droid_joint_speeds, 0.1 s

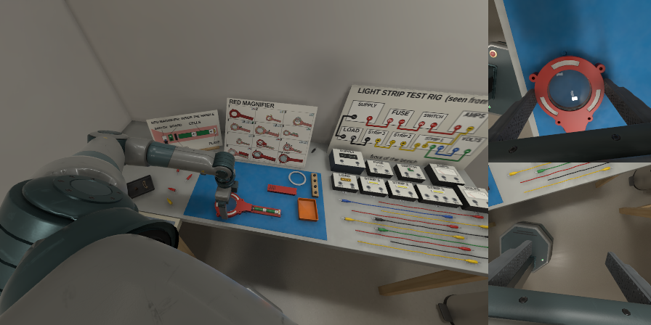R joints -15 124 15 121 -62 72 -145, 450 -426 431, 0 0 -100, 0 -100 0, 128. L joints 35 59 -70 122 -128 81 -5, 405 312 20, 0 0 -100, 92 39 0, 114. Torso joints 897. Base. Head 33 50. Camera 119 42 755, 54 35 -77, 55 -84 0

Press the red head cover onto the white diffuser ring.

[-0.02, 0.00, 0.00, 0.00, 0.00, -0.01, 0.00, 0.00, 0.00, 0.00, 0.00, -0.01, 0.00, -0.01, -0.01, 0.18, 0.003, 0.000, 0.000, 0.00, 0.00, 0.00]
